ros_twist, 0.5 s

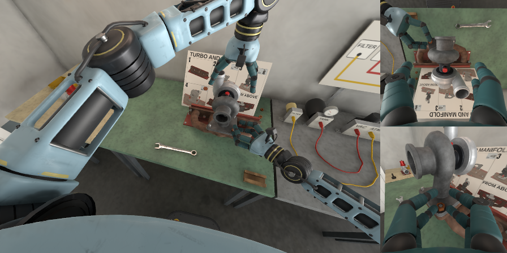R 477 -111 176, 67 72 -17, 73 -68 -1, 19, tips 19 -18 131, 19 17 131, -19 12 129, -19 -19 131. L 530 -46 348, 1 1 -100, 9 100 1, 112, tips 19 66 131, 19 -66 131, -19 -66 131, -19 66 131. Base. Head 11 54. Camera 125 11 633, 57 12 -81, 20 -98 0

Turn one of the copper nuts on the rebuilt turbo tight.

right_twist: {linear: {x: -0.012, y: 0.042, z: 0.000}, angular: {x: 0.00, y: 0.00, z: 0.00}}
right_gripper: {position: 0.019}
right_thumb: {thumb_x: 0.000, thumb_y: 0.000, thumb_z: 0.000}
right_index: {index_x: 0.000, index_y: 0.000, index_z: 0.000}
right_middle: {middle_x: 0.000, middle_y: 0.003, middle_z: 0.000}
right_ring: {ring_x: 0.000, ring_y: 0.003, ring_z: -0.002}
left_twist: {linear: {x: 0.001, y: 0.001, z: -0.001}, angular: {x: 0.00, y: 0.00, z: 0.00}}
left_gripper: {position: 0.112}
left_thumb: {thumb_x: 0.000, thumb_y: 0.000, thumb_z: 0.000}
left_index: {index_x: 0.000, index_y: 0.000, index_z: 0.000}
left_middle: {middle_x: 0.000, middle_y: 0.000, middle_z: 0.000}
left_ring: {ring_x: 0.000, ring_y: 0.000, ring_z: 0.000}
cmd_vel: {linear: {x: 0.000, y: 0.000}, angular: {z: 0.000}}
head: {pan: 0.00, tilt: 0.00}
